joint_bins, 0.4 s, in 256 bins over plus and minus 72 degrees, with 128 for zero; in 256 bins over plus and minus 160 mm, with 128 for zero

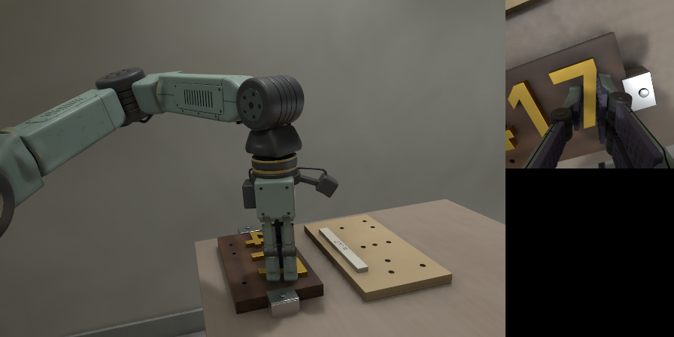R joints -55 105 86 121 75 86 -39, 630 -51 38, 1 0 -100, -45 -89 0, 13. Torso joints 563. Camera 452 -487 320, 30 92 -26, 94 -33 -8

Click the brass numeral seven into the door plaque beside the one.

127 130 124 128 124 130 129 1 127
